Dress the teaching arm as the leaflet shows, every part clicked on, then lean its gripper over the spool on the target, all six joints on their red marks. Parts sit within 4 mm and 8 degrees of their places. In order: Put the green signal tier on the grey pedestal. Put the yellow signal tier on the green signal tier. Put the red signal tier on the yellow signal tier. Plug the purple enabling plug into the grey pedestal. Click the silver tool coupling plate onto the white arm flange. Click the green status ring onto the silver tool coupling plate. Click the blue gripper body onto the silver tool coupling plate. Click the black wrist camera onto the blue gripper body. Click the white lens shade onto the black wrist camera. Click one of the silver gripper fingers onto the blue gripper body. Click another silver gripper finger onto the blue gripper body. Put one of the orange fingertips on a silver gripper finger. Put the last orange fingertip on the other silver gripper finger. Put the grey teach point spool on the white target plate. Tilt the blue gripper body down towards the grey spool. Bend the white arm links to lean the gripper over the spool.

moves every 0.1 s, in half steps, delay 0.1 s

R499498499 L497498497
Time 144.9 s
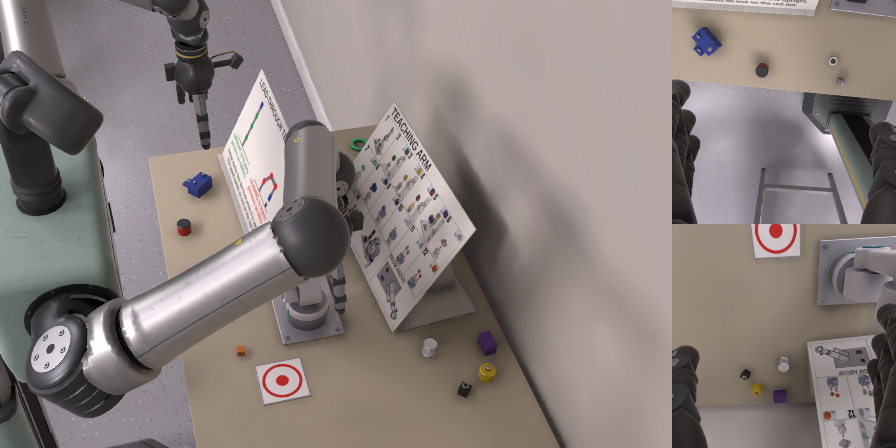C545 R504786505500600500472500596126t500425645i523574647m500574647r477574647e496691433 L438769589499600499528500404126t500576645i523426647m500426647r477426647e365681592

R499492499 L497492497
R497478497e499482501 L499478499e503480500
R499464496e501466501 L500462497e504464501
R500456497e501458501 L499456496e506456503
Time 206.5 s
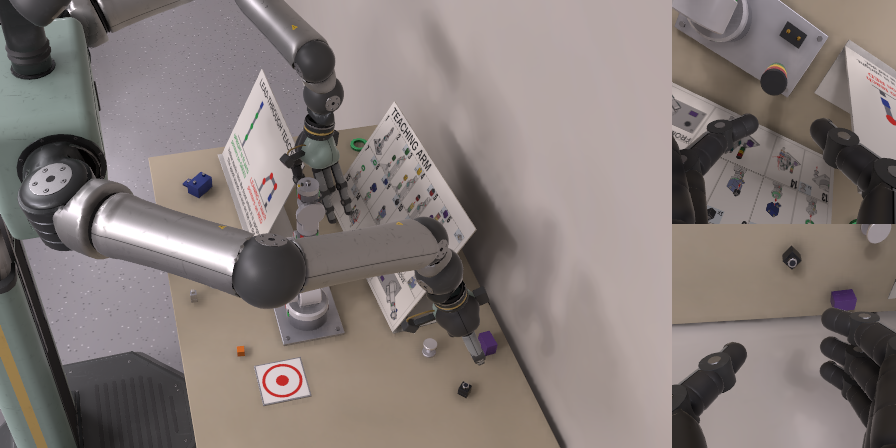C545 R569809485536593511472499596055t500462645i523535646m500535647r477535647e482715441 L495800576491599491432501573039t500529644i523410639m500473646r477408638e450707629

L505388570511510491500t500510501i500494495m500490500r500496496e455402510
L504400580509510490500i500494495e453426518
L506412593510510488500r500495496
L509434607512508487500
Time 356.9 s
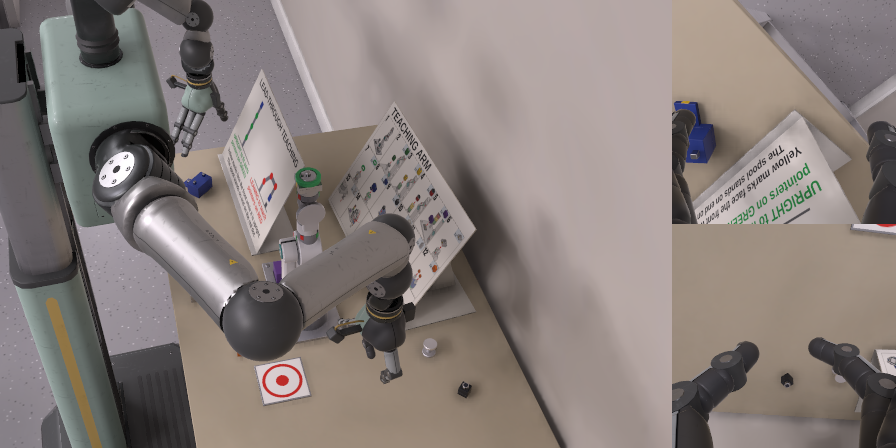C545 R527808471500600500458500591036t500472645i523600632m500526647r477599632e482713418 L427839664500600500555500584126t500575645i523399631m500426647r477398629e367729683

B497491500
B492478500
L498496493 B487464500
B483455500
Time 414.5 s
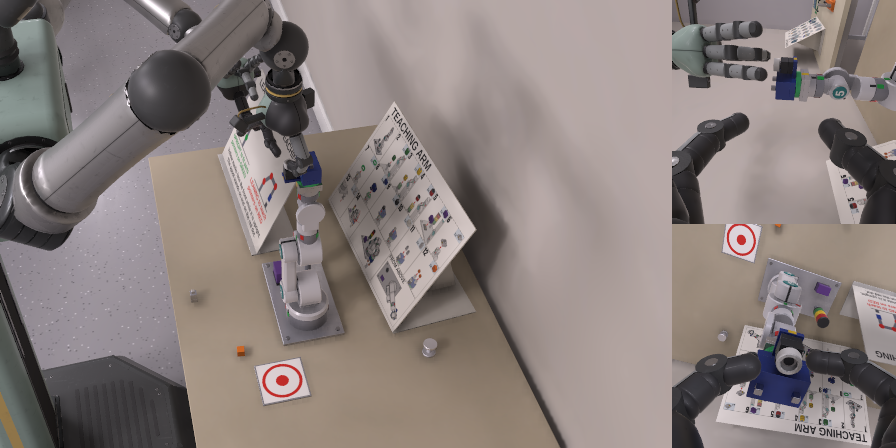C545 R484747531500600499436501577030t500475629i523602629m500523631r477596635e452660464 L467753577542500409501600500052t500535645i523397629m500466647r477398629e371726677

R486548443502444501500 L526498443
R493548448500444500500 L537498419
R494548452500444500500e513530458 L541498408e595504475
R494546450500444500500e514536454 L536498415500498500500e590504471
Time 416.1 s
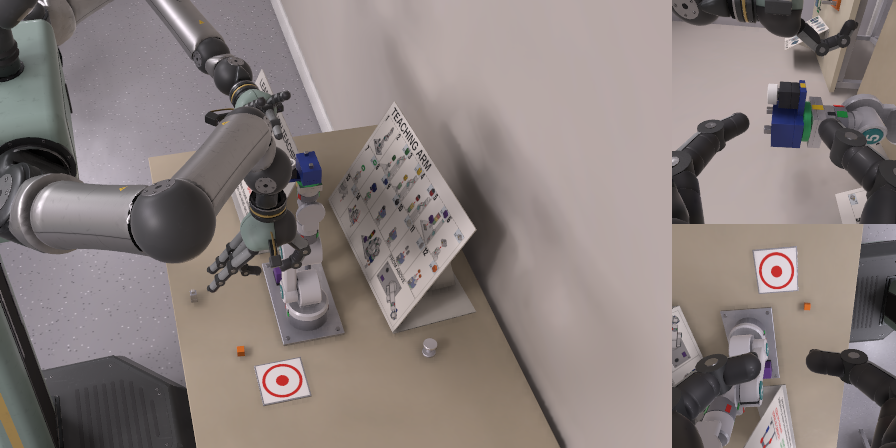C545 R480778498500600500403500475030t500475629i523602629m500523631r477596635e455682431 L480753550542500409500600500052t500536645i523397629m500466647r477398629e400727668

hold
hold
R498498501 L498498501
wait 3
Rt500498502m500502502r500503498
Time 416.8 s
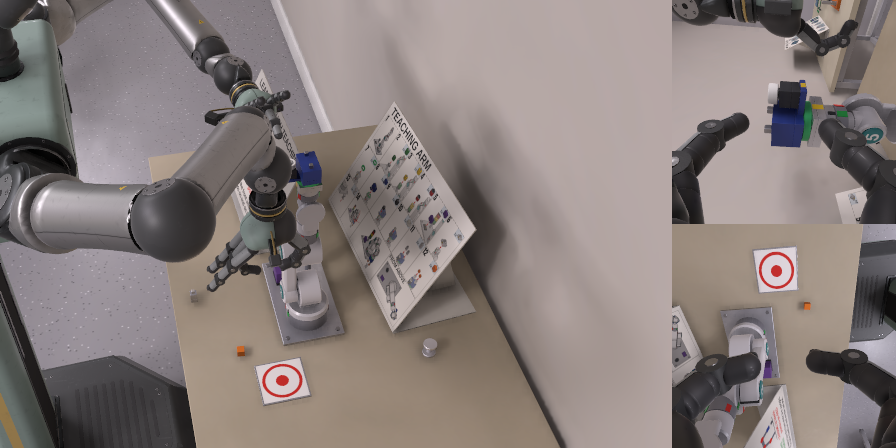C545 R479778498500600500403500475030t500475629i523602629m500523631r477596635e455682431 L479753550542500409500600500052t500536645i523397629m500466647r477398629e399727668

Rt500488511m500513510
Rt500472517m500531517r500504497
Rt500461515m500539514r500505496
Rt500461506m500534506r500505496
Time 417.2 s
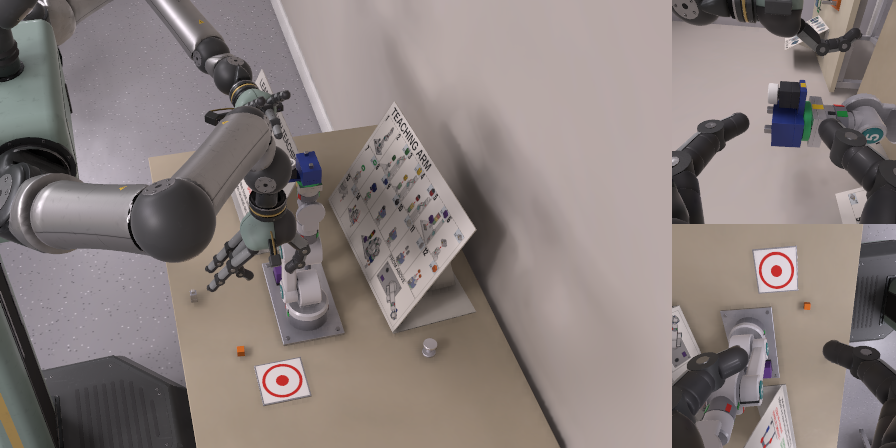C545 R479778498500600500403500475067t500458643i523602629m500544645r477599633e455682431 L479753550542500409500600500052t500536645i523397629m500466647r477398629e399727668

Rt500474500m500523499
Rt500486498
hold
Rm500502500
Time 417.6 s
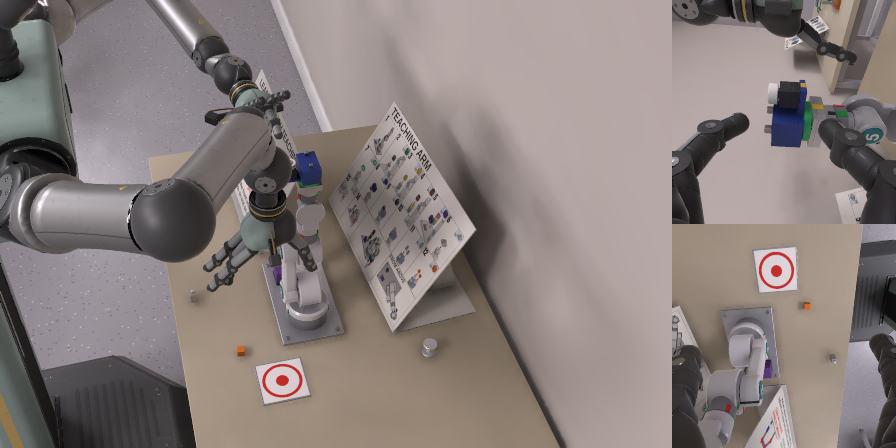C545 R479778498500600500403500475126t500426645i523602629m500573647r477601630e455682431 L479753550542500409500600500052t500536645i523397629m500466647r477398629e399727668

Rt500503499m500496500 L499500489
Rt500507499m500492500 L505502470498500499500
Rt500509499m500489500 L511502455
Rt500510500m500489500 L516500453
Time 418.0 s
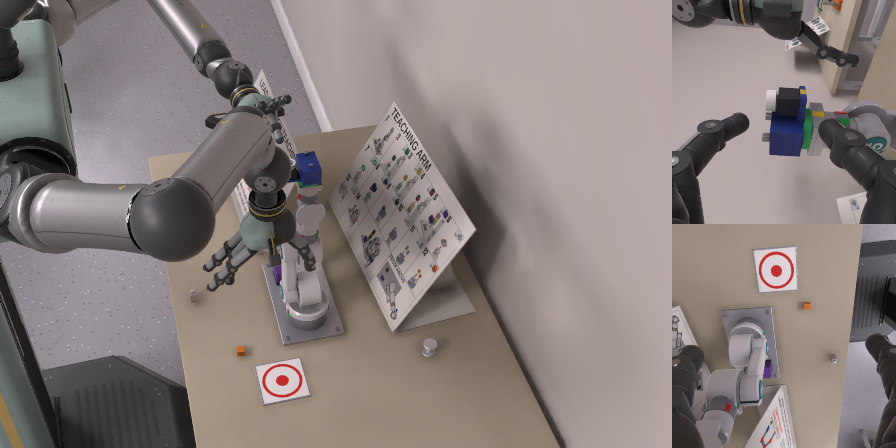C545 R479778498500600500403500475119t500430645i523602629m500567647r477601630e455682431 L480754546542500409500600500052t500536645i523397629m500466647r477398629e402728667

Rt500510500m500489500 L514498460
Rt500508500m500489500 L511498470
Rt500507500m500489500 L504498480
Rt500506500m500489500 L502498488
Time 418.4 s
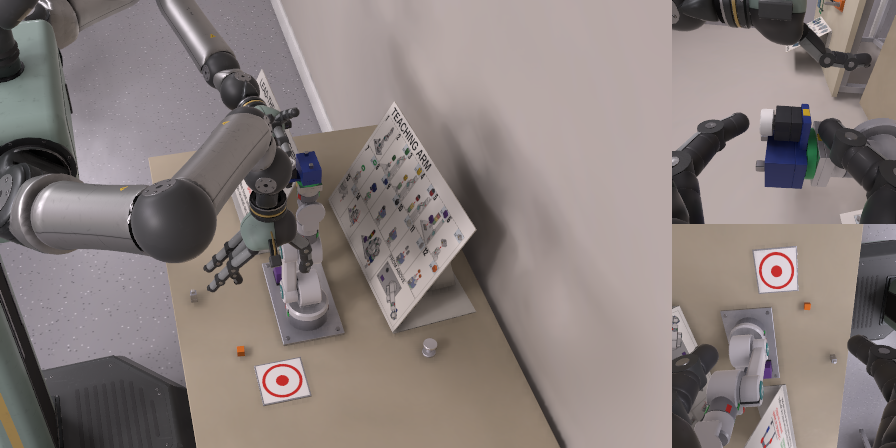C545 R479778498500600500403500475095t500441645i523602629m500554647r477601630e455682431 L484754538542500409500600500052t500536645i523397629m500466647r477398629e410730662

Rt500507500m500489500
Rt500507500m500488500
Rt500509500m500488500 L498500499t500498500m500502500
Rt500509500m500488500 Lt500495500m500505500
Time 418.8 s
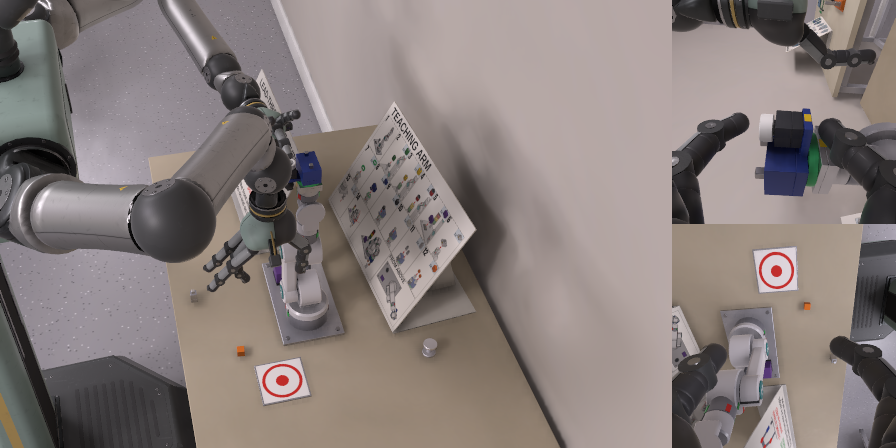C545 R479778498500600500403500475075t500448645i523602629m500540647r477601630e455682431 L484754537542500409500600500052t500535645i523397629m500466647r477398629e411730661

Rt500509500m500488500 Lm500505500
Rt500509500m500488500 L498498501t500495500m500505500
Rt500509500m500495500 Lt500495500m500505500
Rt500509500m500495500 Lt500495500m500505500
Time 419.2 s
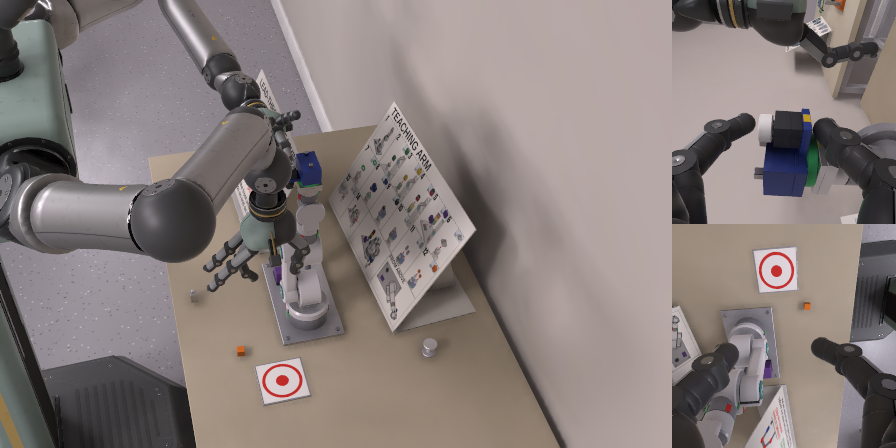C545 R479778498500600500403500475051t500457645i523602629m500527647r477601630e455682431 L484754537542500409500600500042t500531645i523397629m500471647r477398629e411731661

Rt500510500 Lt500495500m500505500
Rt500511500m500498500 Lt500495500m500505500
Lt500501500m500505500
Rt500509498i500498502m500486496r500500499 Lt500501500m500506500
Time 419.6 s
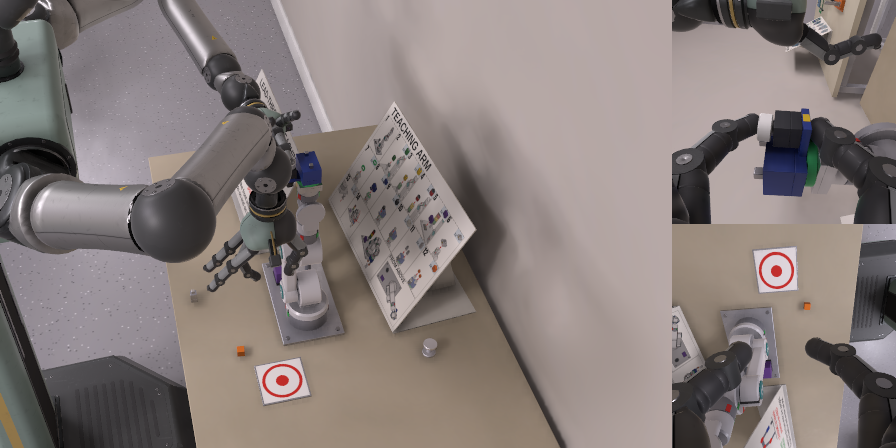C545 R479778498500600500403500475038t500468646i523602629m500524647r477601630e455682431 L484754537542500409500600500032t500527645i523397629m500477647r477398629e411731661

Rt500502499i500501500m500499500r500501499 Lt500495499m500507498r500501501
Rt500504500m500502501r500502498 Lt500482494i500503502m500523490r500505504
Rr500503498 Lt500469487i500505505m500539478r500506505
Rr500504496 Lt500462480i500506505m500548466r500506505
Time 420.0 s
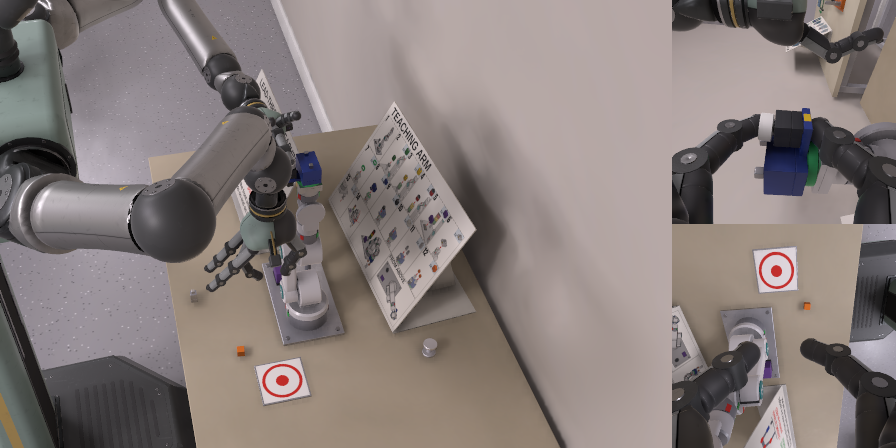C545 R479778498500600500403500475030t500473645i523603629m500521647r477600632e455682431 L484754537542500409500600500027t500526645i523399631m500481646r477400631e411730661

Rt500501500m500502500r500502498 Lt500464481i500506505m500547467r500506505
Lt500464481i500506505m500548466r500506505
Lt500464481i500507505r500507505
Li500507505r500507504
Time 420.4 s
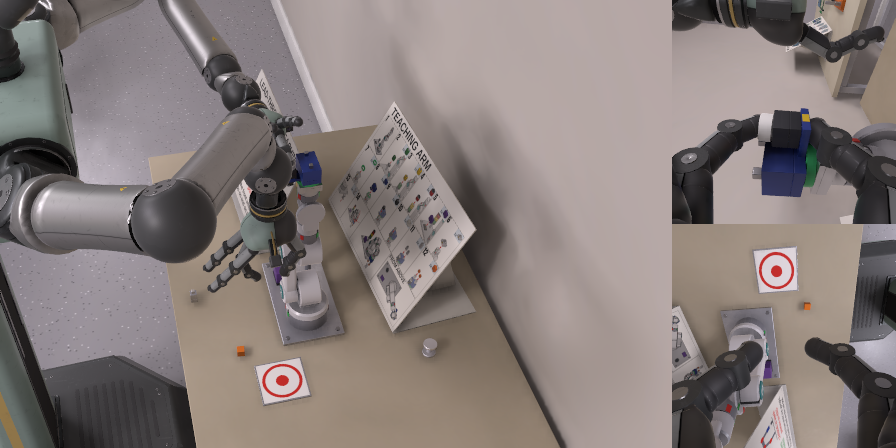C545 R480778498500600500403500475031t500475645i523601630m500524647r477602629e455682431 L485754536542500409500600499025t500524644i523406636m500481646r477407637e411731661

Lr500506504
Li500504503r500506504
Li500502501r500506503
Li500501500r500503502
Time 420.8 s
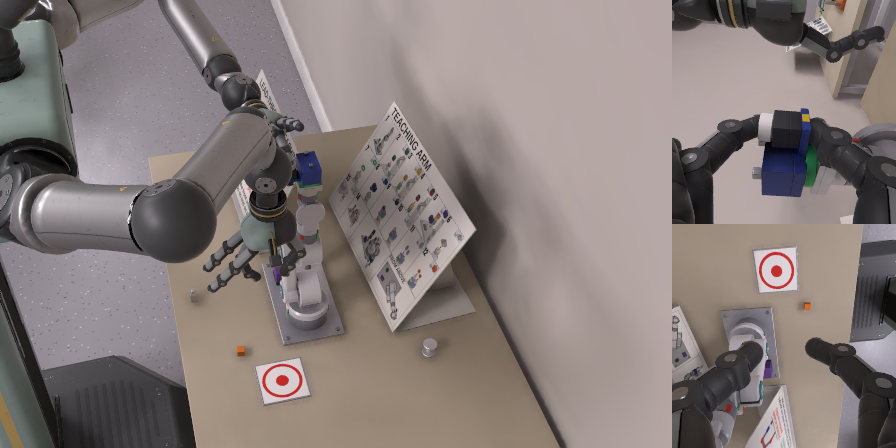C545 R480778498500600500403500475031t500475645i523601630m500524647r477602629e455682431 L484754536542499409500600499025t500524644i523412641m500481646r477414642e411731661

Li500499499r500501500
Lr500502501
Li500495497r500501500
Lr500502501
Lr500502501
